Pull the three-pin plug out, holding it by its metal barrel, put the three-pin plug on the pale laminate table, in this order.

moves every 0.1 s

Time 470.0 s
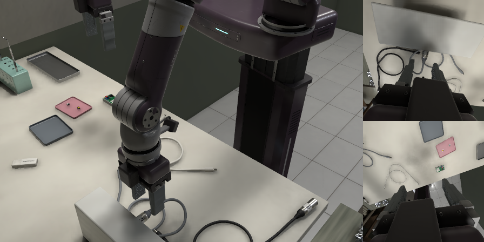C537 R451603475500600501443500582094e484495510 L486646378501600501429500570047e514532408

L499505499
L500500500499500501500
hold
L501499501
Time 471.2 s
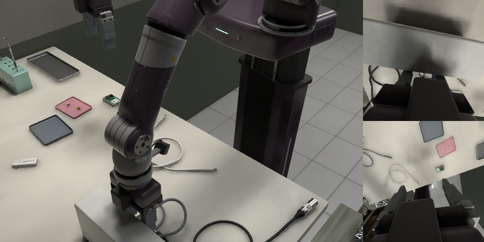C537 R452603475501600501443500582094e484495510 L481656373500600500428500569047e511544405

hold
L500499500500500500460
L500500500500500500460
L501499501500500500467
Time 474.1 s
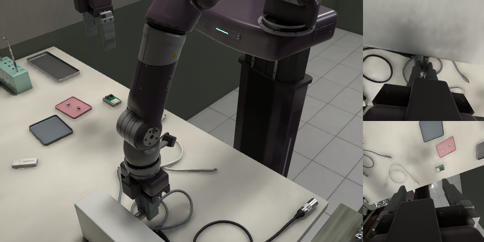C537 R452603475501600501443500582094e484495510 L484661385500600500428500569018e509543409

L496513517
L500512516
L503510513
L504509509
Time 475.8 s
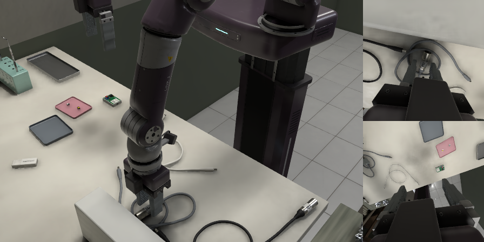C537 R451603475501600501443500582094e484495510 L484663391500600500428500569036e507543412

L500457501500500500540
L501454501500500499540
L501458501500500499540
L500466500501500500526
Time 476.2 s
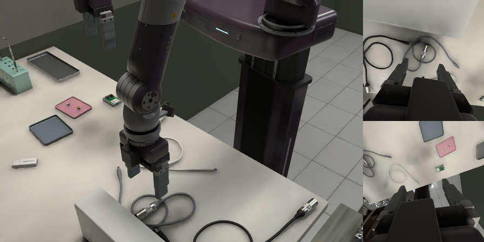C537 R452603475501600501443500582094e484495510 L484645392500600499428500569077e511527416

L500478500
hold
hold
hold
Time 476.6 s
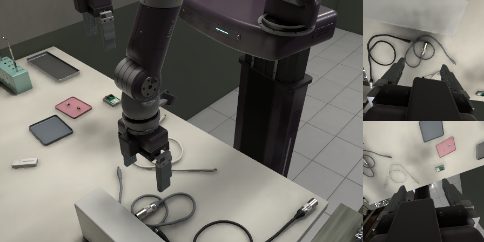C537 R451603475501600501443500582094e484495510 L484639391500600500428500569094e512523416

hold
L501498501
hold
hold
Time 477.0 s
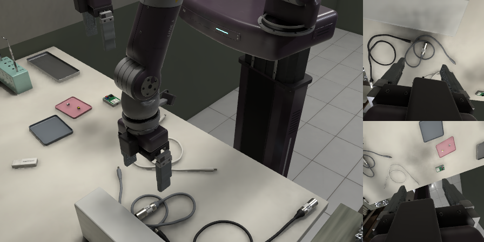C537 R452603475501600501443500582094e484495510 L484639391500600500428500569094e513523416

hold
hold
hold
hold
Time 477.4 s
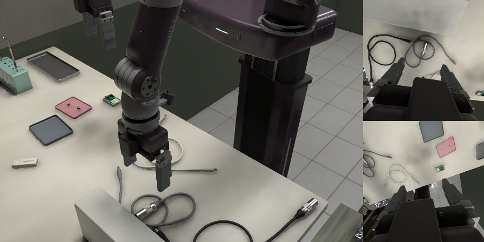C537 R451603475501600501443500582094e484495510 L484639391500600500428500569094e513523416

hold
hold
hold
hold
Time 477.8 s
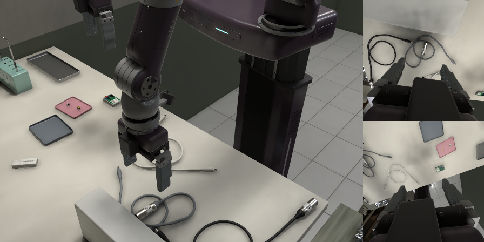C537 R452603475501600501443500582094e484495510 L484639391500600500428500569094e513523416

done
